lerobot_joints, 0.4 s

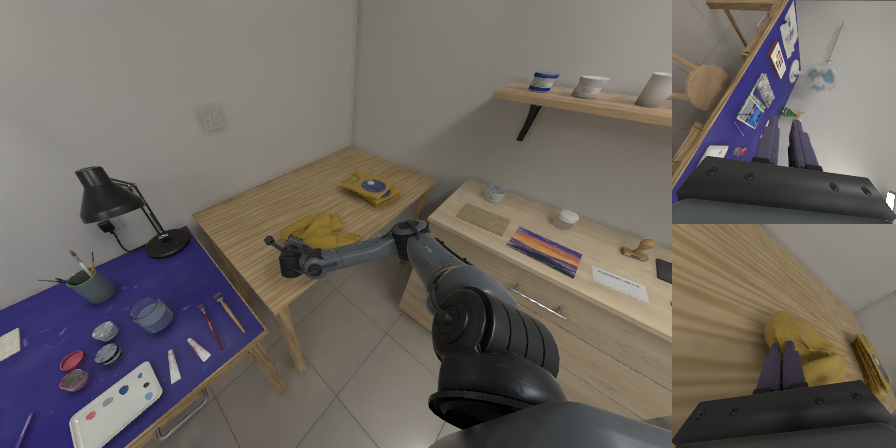R joints 21 65 -46 95 16 -75 -148, 544 -603 51, 47 -78 -42, -29 -59 75, 7. L joints 19 27 -10 136 25 -90 -84, 543 321 306, 89 20 -41, 40 9 91, 18. Torso joints 328. Base. Head -72 42. Camera 186 -79 689, 23 -71 -67, -95 -31 0
{"right_j1.pos": 21.4, "right_j2.pos": 65.4, "right_j3.pos": -45.9, "right_j4.pos": 95.2, "right_j5.pos": 15.6, "right_j6.pos": -75.2, "right_j7.pos": -148.3, "right_grip.pos": 7, "left_j1.pos": 18.9, "left_j2.pos": 26.6, "left_j3.pos": -9.6, "left_j4.pos": 136.0, "left_j5.pos": 25.4, "left_j6.pos": -89.8, "left_j7.pos": -84.2, "left_grip.pos": 19, "t1.pos": 328.3, "forward.pos": 0.0, "left.pos": 0.0, "turn_left.pos": 0.0, "pan.pos": -71.9, "tilt.pos": 42.1}

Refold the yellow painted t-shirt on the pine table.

{"right_j1.pos": 21.7, "right_j2.pos": 65.1, "right_j3.pos": -46.4, "right_j4.pos": 95.0, "right_j5.pos": 16.5, "right_j6.pos": -75.4, "right_j7.pos": -149.1, "right_grip.pos": 23, "left_j1.pos": 18.8, "left_j2.pos": 26.5, "left_j3.pos": -9.6, "left_j4.pos": 136.0, "left_j5.pos": 25.4, "left_j6.pos": -89.7, "left_j7.pos": -84.3, "left_grip.pos": 19, "t1.pos": 329.0, "forward.pos": 0.0, "left.pos": 0.0, "turn_left.pos": 0.0, "pan.pos": -71.8, "tilt.pos": 42.0}
